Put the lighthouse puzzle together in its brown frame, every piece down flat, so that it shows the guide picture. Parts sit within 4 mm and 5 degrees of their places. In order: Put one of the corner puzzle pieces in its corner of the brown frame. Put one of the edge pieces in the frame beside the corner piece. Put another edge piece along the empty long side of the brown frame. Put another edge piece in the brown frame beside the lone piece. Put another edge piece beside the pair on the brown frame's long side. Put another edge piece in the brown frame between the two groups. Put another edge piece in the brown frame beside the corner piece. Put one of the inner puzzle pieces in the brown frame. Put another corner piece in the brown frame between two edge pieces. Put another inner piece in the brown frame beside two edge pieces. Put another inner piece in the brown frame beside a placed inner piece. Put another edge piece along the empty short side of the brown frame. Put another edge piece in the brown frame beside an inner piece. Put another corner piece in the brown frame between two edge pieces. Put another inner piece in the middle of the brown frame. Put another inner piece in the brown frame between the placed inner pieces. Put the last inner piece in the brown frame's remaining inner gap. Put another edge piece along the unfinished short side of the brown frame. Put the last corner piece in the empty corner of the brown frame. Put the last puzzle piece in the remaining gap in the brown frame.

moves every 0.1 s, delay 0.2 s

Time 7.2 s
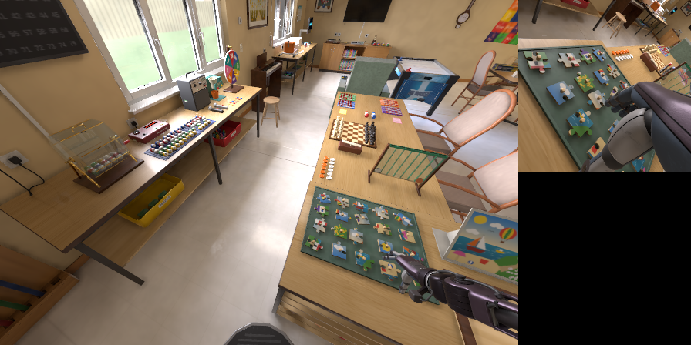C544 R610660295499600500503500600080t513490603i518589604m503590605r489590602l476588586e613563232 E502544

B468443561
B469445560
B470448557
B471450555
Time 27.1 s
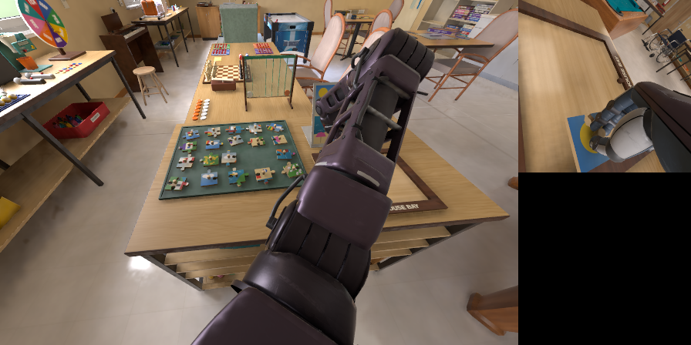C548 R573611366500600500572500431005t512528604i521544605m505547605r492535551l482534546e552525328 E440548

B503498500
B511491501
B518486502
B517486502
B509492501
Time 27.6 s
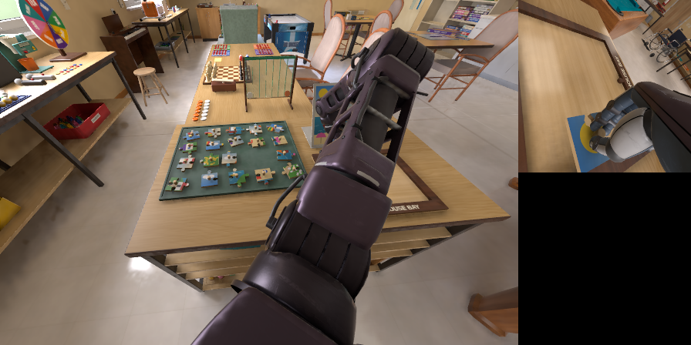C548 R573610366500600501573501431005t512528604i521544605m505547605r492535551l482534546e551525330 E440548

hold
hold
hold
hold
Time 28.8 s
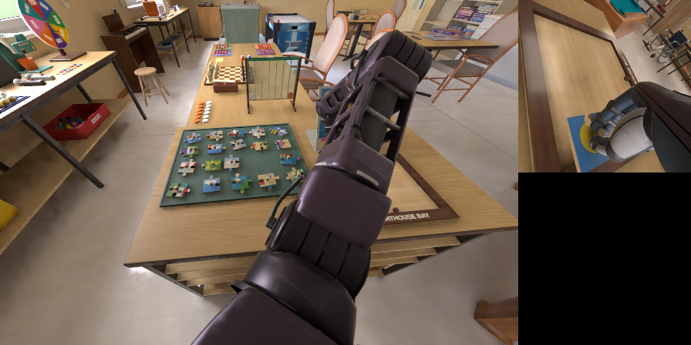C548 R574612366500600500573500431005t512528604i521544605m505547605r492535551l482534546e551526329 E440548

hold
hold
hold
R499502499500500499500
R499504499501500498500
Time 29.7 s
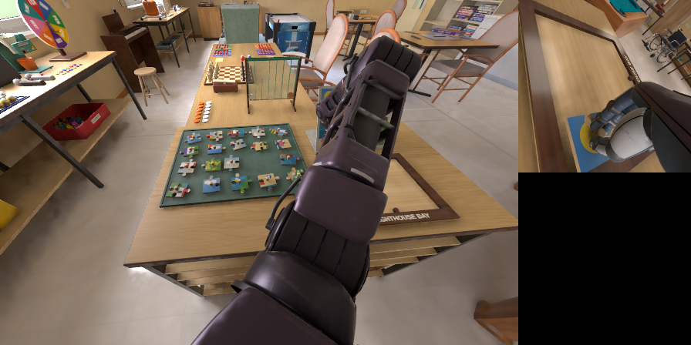C548 R575615367502600501572499431005t512528604i521544605m505547605r492535551l482534546e550528330 E440548

R499505499
R499505499
R499504499
R499503500
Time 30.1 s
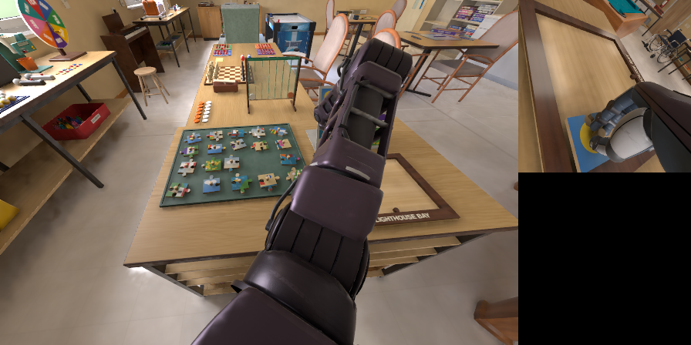C548 R575617367504600502572499431005t512528604i521544605m505547605r492535551l482534546e548529332 E440548

R499503500
R499503499
R499504500
R498504500
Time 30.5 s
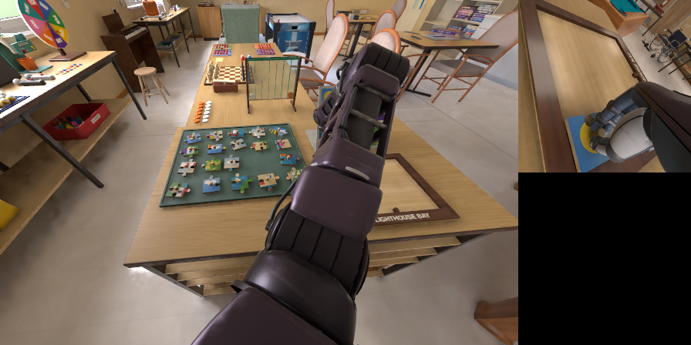C548 R575619367504600502572499431005t512528604i521544605m505547605r492535551l482534546e548530332 E440548

hold
R499500499
hold
hold
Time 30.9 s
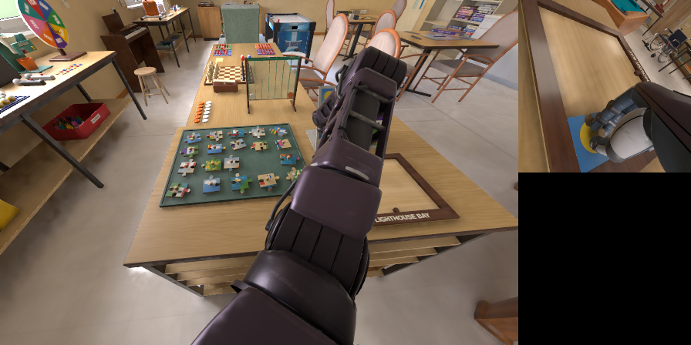C548 R574620367504600502572499431005t512528604i521544605m505547605r492535551l482534546e548531333 E440548

Ri499499500m500499500
R499498499t500501500
Rt500499500i500501500m500501500
Rt500497500i500503500m500503500
Rt500495500i501506500m500505500
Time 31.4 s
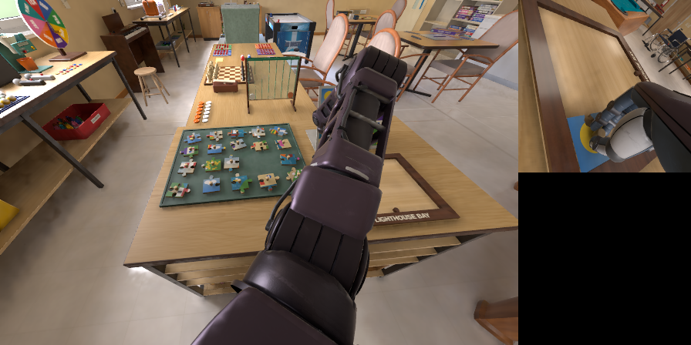C548 R575620367504600502572499431006t512528604i520545606m506548605r492535551l482534546e548531333 E440548

R499497499t500488500i500517500m500512500r500500502l500500501
R499491499t500493500i500514499l500499502e494495502
R498486500500499499500t500496500l500499503e490489501
R490483500500495499500r500500502e490485499
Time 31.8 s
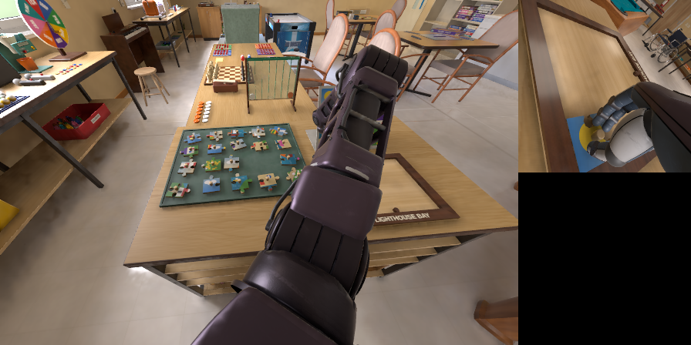C548 R574619367504600502572499431024t512520604i521556606m506556605r492535552l482534547e548531332 E440548

R477483501499489500500i499501500e490482497
R460487502499479500500l501500501e485480497
R444491503498471500500r500499501e480481499
R434495503498466500500e477484500
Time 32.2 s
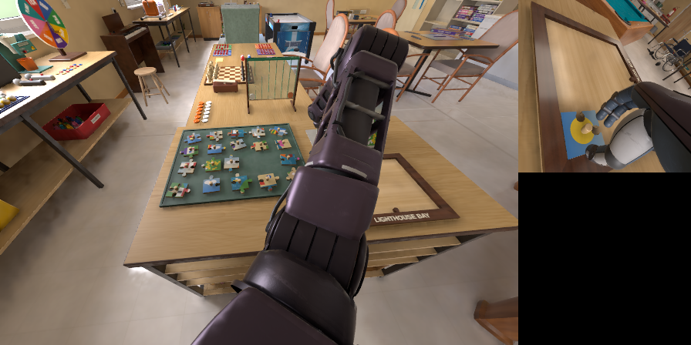C548 R568613368504600502579498439030t512518604i520561605m506561605r492534554l482533549e544524332 E440548

R431497503498464501500e476487502
R430498503498463501500
R430499504499463501500
R430499504499464501500
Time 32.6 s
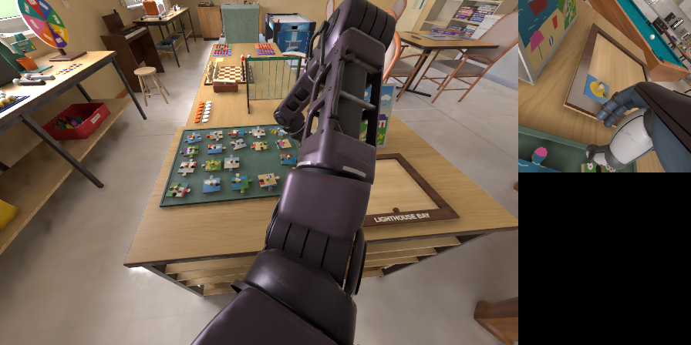C548 R542611369504600501599497484030t512518604i520561605m506561605r492534555l482533550e534517332 E440548

R431499504499464501500e472499504
R431500504499463501500e475502504
R430500503499463501500
R431500503499464502500
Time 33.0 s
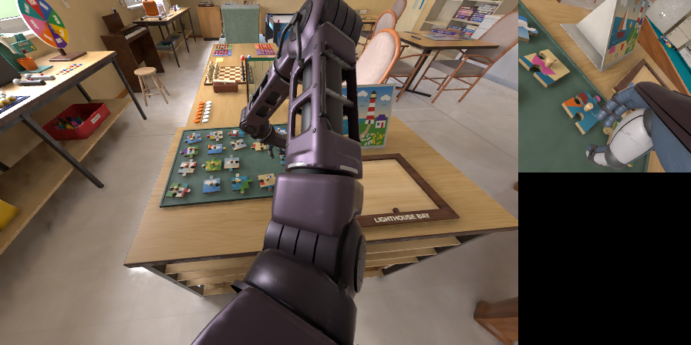C548 R513611371503600501593497536030t512518604i520561605m506561605r492534555l482533550e523515334 E440548

R432500504499464502500
R438501504499467501500
R446501503499471501500e486510504
R461502503500478501500e497513506
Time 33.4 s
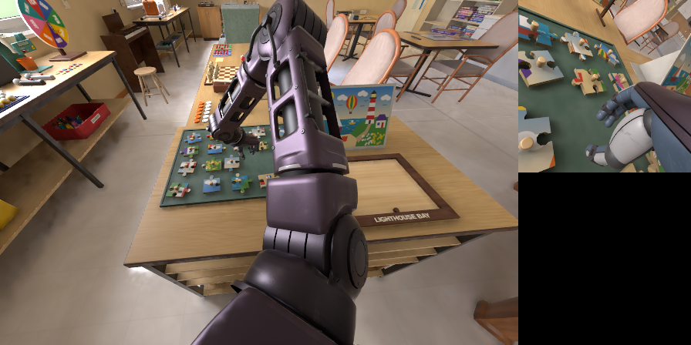C548 R485611372502600500563499578030t512518604i520561605m506561605r492534555l482533550e511516335 E440548

R476502502500487502500e500510505
R490501502500494501500
R497500500
hold
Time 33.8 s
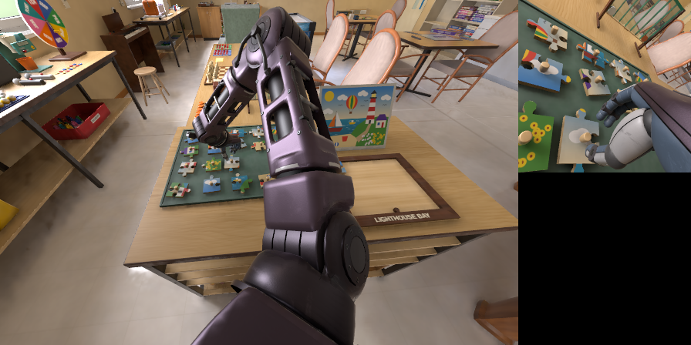C548 R470612373501600500539500592030t512518604i520561605m506561605r492534555l482533550e506520336 E440548

hold
hold
hold
hold
R501499500
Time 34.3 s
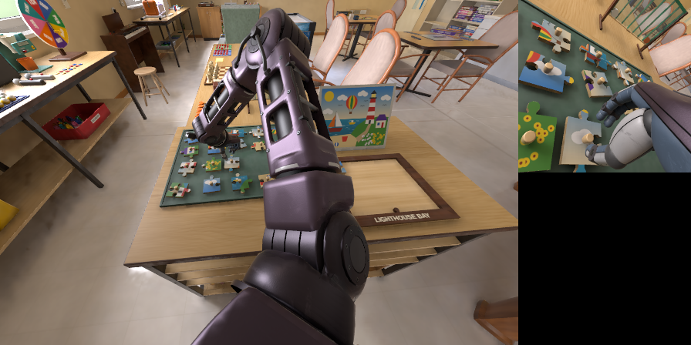C548 R470613373501600500538500592030t512518604i520561605m506561605r492534555l482533550e506521336 E440548

hold
hold
hold
R501505499t500504500i500496500m500496500
R502512499
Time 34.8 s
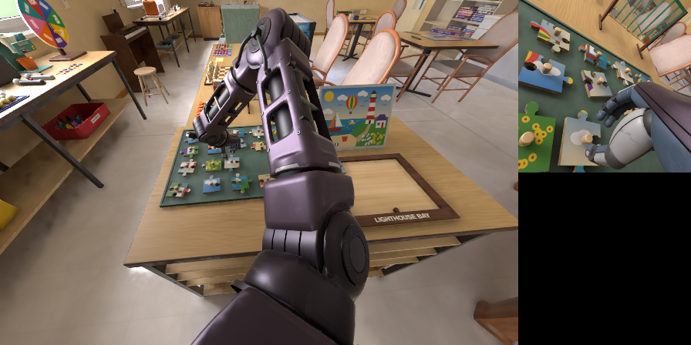C548 R470612374501600500538500592030t512518604i520561605m506561605r492534555l482533550e506521337 E440548

R503516499500500501500t500504500i500496500m500496500
R502516499t500503500i500496500m500496500
R501513499t500503500i500496500m500496500
R500508499t500503500i500496500m500496500
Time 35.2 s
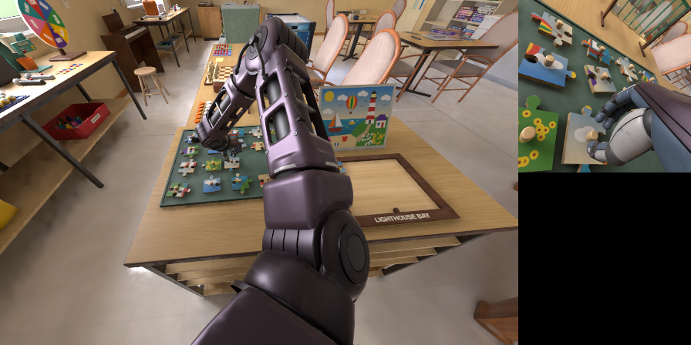C548 R471618374500600500538500592022t512522604i520557605m505557605r492534555l482533550e506523337 E440548

R500503499t500503500i500496500m500495500
Rt500503500i500496500m500495500
Rt500504500i500496500m500495500
Rt500504500i500496500m500495500
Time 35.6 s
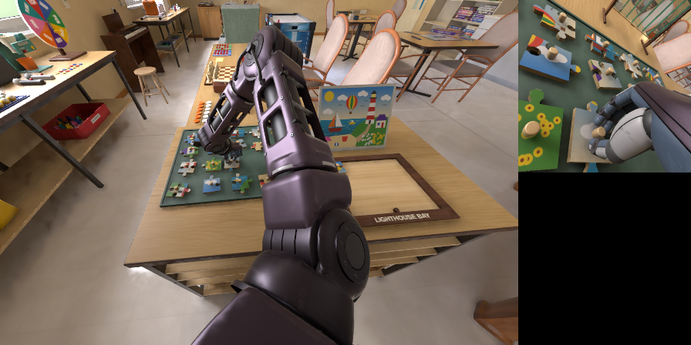C548 R471621374500600500538500592013t512525604i520552605m506551605r492534555l482533550e505526338 E440548

Rt500504500i500496500m500495500
Rt500499500i500496500m499500500
Rt500501500i500498500m500499500
R500496499t500506498m500497498r500500499l500500499
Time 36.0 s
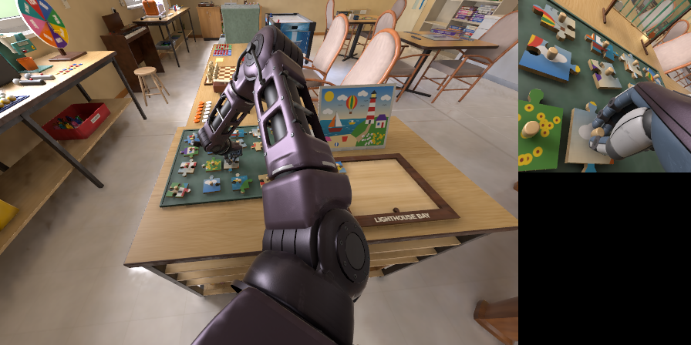C548 R471621374500600500538500592006t513528605i520548605m506547606r492534555l482533550e505526338 E440548

R500490499r500500498
R505484498m500497499l500500498
R513479496i499498499r500500498
R527478494l500501498
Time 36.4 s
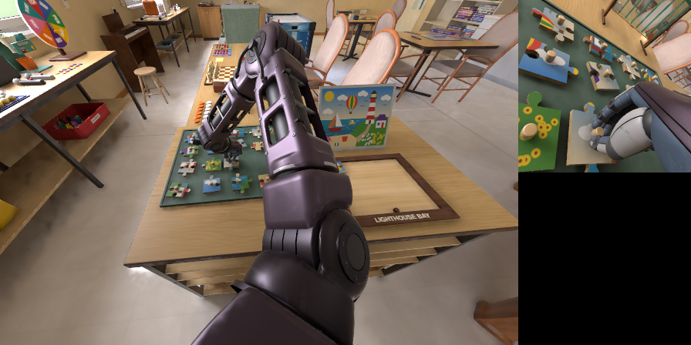C548 R471618374500600500538500592005t513529604i520548606m506546605r492534554l482533549e506525338 E440548

R543483491i499497499r500501498e544486493
R555490488e550487490
R560494486e549487486
R561496485500500499500e542485482
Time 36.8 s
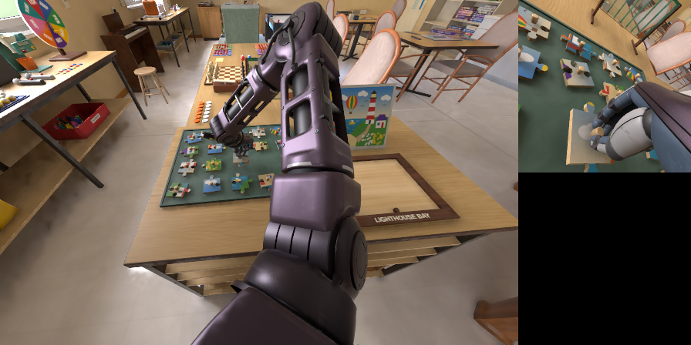C548 R484611371499600500538501592005t513529604i520548606m506546606r492534552l482533547e519519336 E440548

R561498485e534482478
R561498486500500499500e528481476
R562498487e526482475
R563498487500500499500e525484475
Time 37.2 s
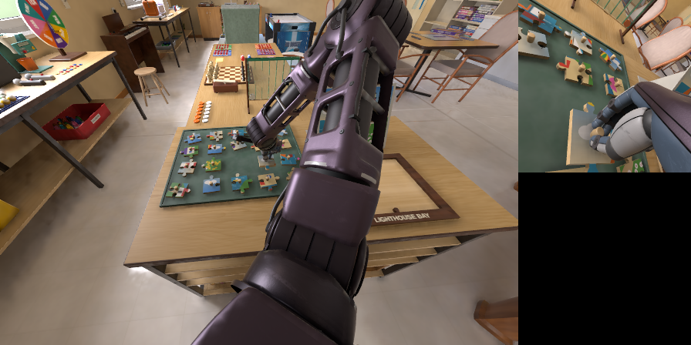C548 R509610366499600500538501593005t513529604i520548606m506546605r492534551l482534547e537513329 E440548

R562499487e525488476
R562499487500500499500e527492475
R561500486e528496474
R561500486e529499473
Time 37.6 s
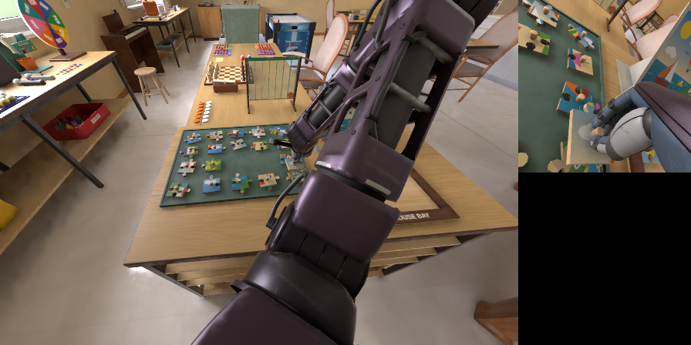C548 R535609361499600500537501593005t513529604i520548606m506546605r492534551l482534547e548506318 E440548

R562500486500500499500e529501472
R558501487
R552503488
R541505490499500499500
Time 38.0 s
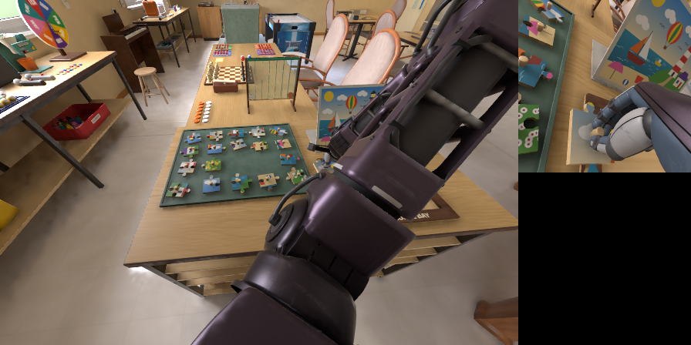C548 R560610355499600500537500593005t513529604i520548606m506546605r492534551l482534547e560505306 E440548

R528507493t501504500
R515506497
R505503499
R500500499
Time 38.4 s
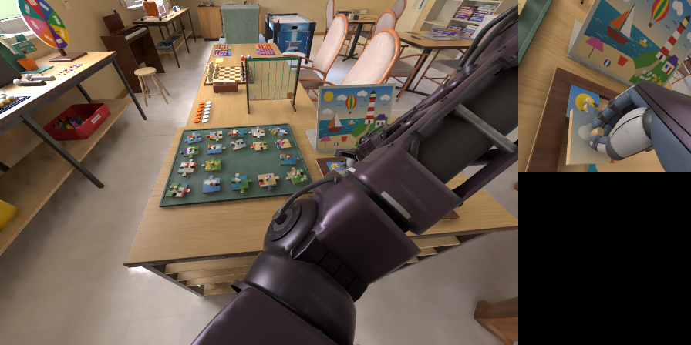C548 R576612352499600499536501593005t513529605i520547606m506546605r492534551l482534547e569509298 E440548

hold
hold
hold
hold
R498500501
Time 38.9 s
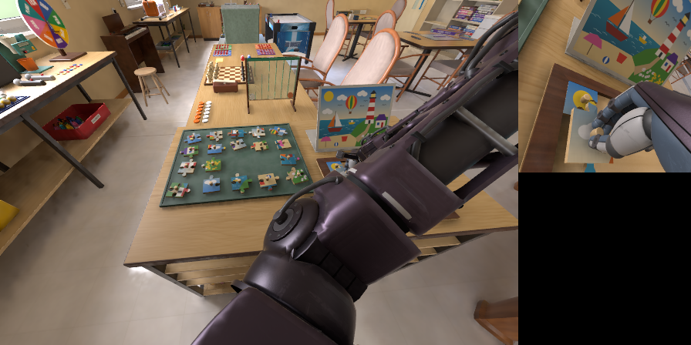C548 R576613352500600499536501593005t513529605i520547606m506546605r492534551l482534547e570510298 E440548

hold
R498499500
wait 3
R499501500t500505498
R498503500
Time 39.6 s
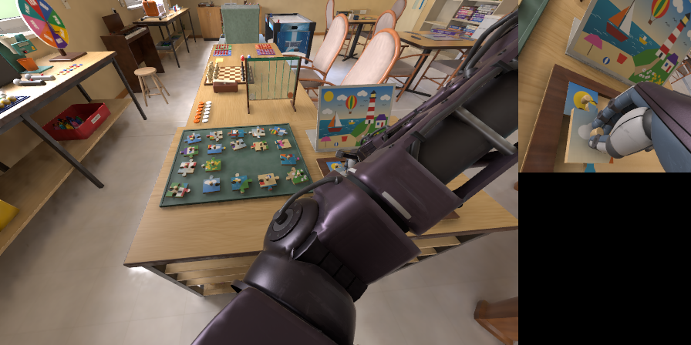C548 R576613352500600499536501593005t513529605i520547606m506546605r492534551l482534547e570510298 E440548

R498505500500499501500
R498506500499499501500
R498505500
R498505500
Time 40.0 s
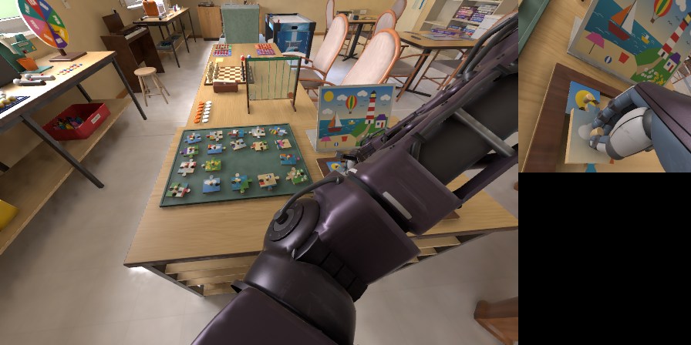C548 R576614352499600499536501593005t513529605i520547606m506546605r492534551l482534547e571511298 E440548

R498505500500499500500
R499505500
R499504499
R499503499
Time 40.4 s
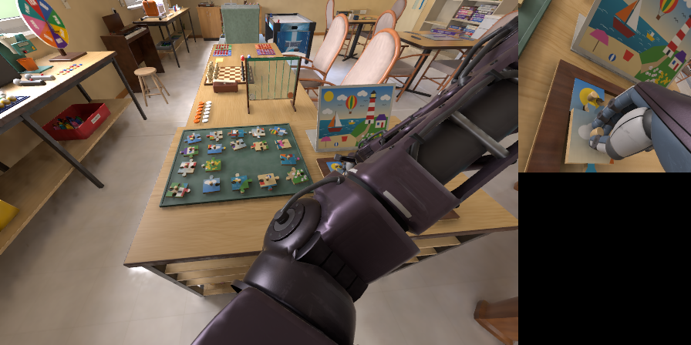C548 R576617352499600498535502594005t513529604i520547606m506546605r492534551l482534547e572513299 E440548

R498503500
R498504500
R498504500500502500500
R499504500500503500500
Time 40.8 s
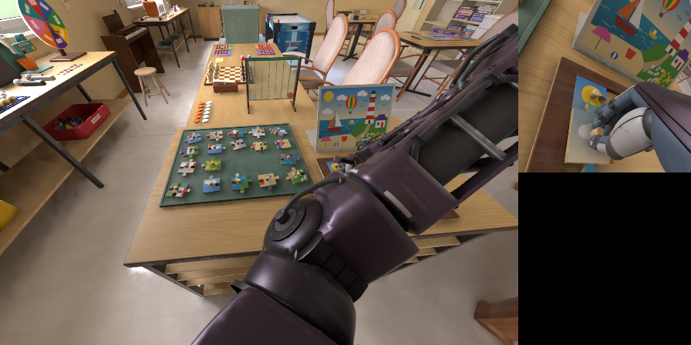C548 R576618352499600498535502594005t513529604i520547606m506546605r492534551l482534547e573515300 E440548

R499503500
hold
hold
hold
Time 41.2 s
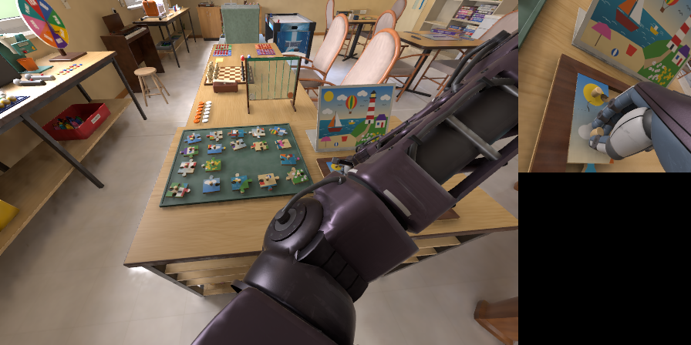C548 R576620352499600498537502593005t513529604i520547606m506546605r492534551l482534547e573516301 E440548

R498499500t500503499i500499499m500499499
Rt500501500i500499500m500499500
Rt500498500i500502500m500502500
R499499499t500496500i500504500m500504500
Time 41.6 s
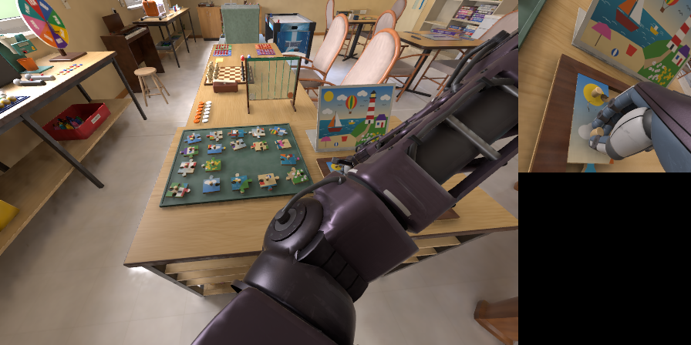C548 R576620352499600498537502593006t513528604i520548605m506546605r492534551l482534547e573516301 E440548

R499498499t500491500i500510500m500513500r500500501l500500501
R499496500t500489500i500513500m500515500r500500502
R499491500t500493500i500509500m500511500
R498486501m500504500r500500502l500500501
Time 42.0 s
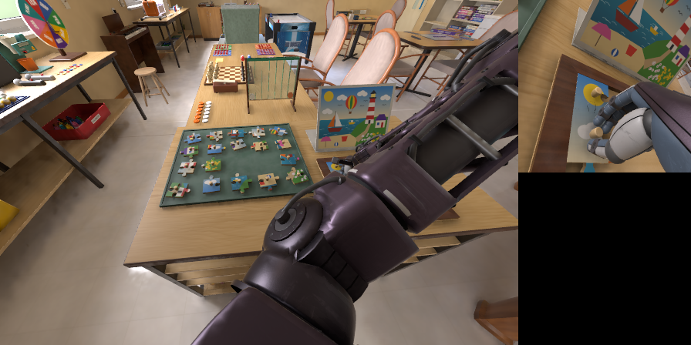C548 R576620352499600498537502593020t513522605i520555606m506554605r492534552l482534547e573516301 E440548

R491483505500502500500l500500501
R481484511500504500500r500500502l500500501
R465488522500507499500l500500501e466486531
R452492531501509499500e455490542
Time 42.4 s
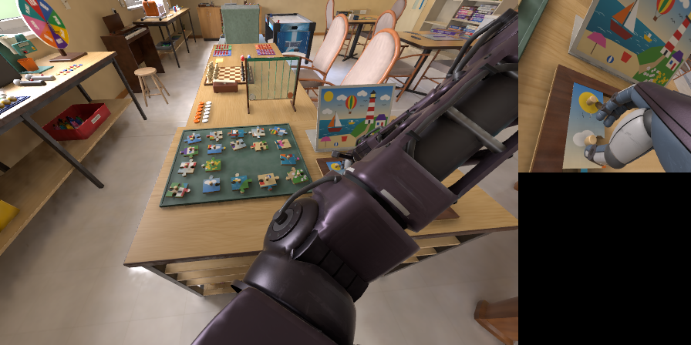C548 R573614354498600498539502592031t513517605i520561606m506561605r492534554l482534548e570512301 E440548

R444496535501511500500l501499501
R441497536500512500500r500499500
R441498536500512500500
R440499537501512500500
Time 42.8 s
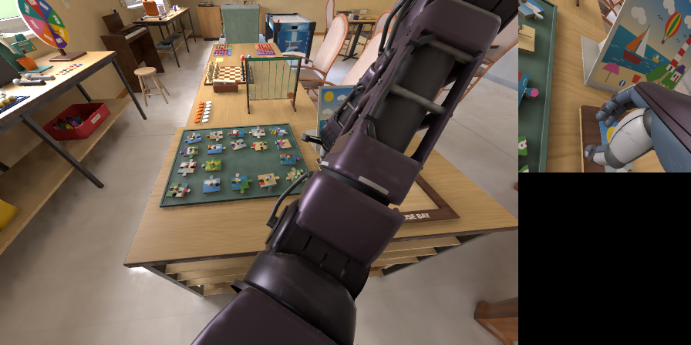C548 R555611366499600499551501586031t513517605i520561606m506561605r492534555l482533549e553507315 E440548

R440500537501512500500e454514527
R440500537501512500500e460519524
R439499537501512500500e466525522
R441499535501512501500e469528520
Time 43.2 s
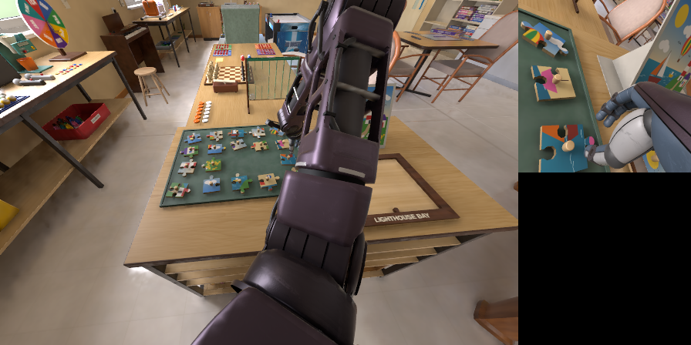C548 R531611382500600499566500575031t513517605i520561606m506561605r492533555l483533550e532510328 E440548

R446500532501511501500e468530518
R453501528501509501500e467529515
R466503520501507501500
R478503512501504501500
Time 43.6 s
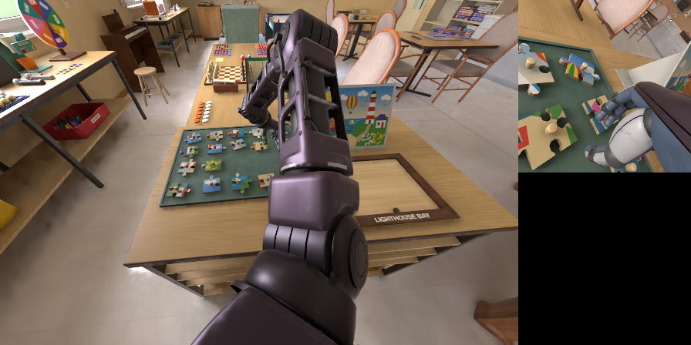C548 R508611397501600500578500563031t513517605i520561606m506561605r492533555l483533550e517521337 E440548

R489501505
hold
hold
R501499499500500500500
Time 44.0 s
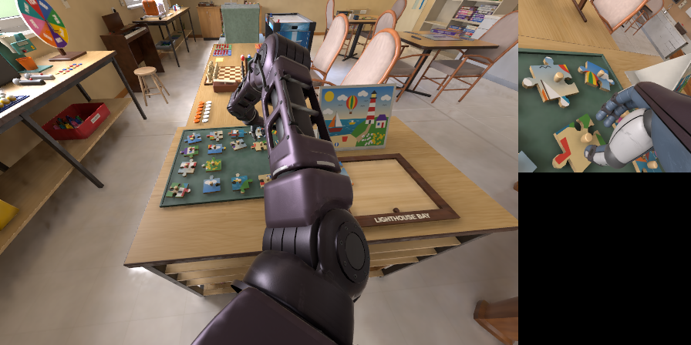C548 R500613401500600500581500559031t513517605i520561606m506561605r492533555l483533550e509528340 E440548

hold
hold
R501505499t500506500i500494500m500495500
R502511499
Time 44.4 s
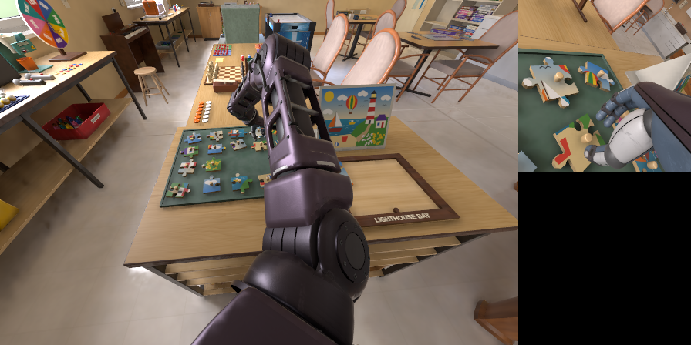C548 R500613401500600500581500559031t513517605i520561606m506561605r492533555l483533550e509528340 E440548

R502516500i500494500m500494500
R501516500t500505500i500494500m500494500
R500513499t500504500i500494500m500494500
R500508498t500504500i500494500m500494500
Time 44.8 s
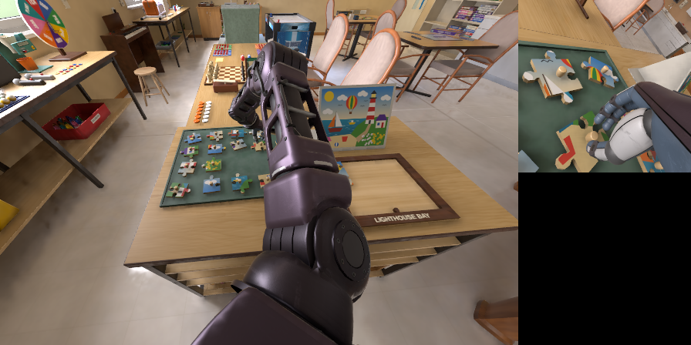C548 R501618402500600500581500559020t513523605i520555606m506555606r492533555l483533550e508531340 E440548

Rt500505500i500494500m500494500
R500501499t500505500i500494500m500494500
Rt500505500i500493500m500494500
Rt500504499i499498499m499498499
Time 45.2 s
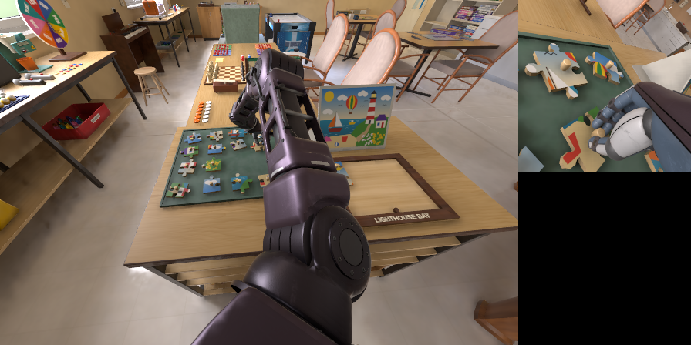C548 R501621402500600500581500559007t513528605i520547606m506548606r492533555l483533550e507534341 E440548

Rt500506498m499498498r500501498l500501499
Rr500500498l500500498
Rt500505498r500500497l500500498
Ri500498499m500497498l500500498
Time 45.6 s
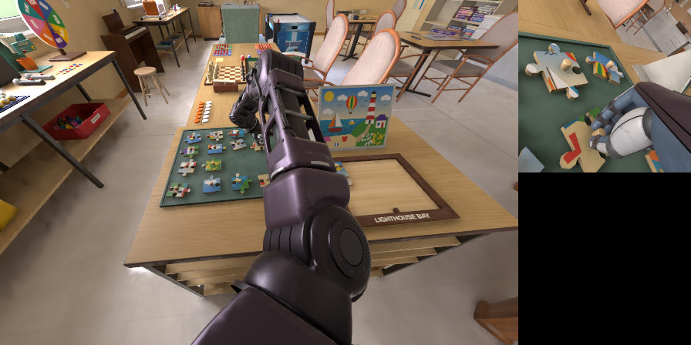C548 R501621402500600500581500559005t513529605i520546606m505547606r492534554l482533549e507534341 E440548

hold
R501499498
R501498497t500504499r499501499l500501499
hold
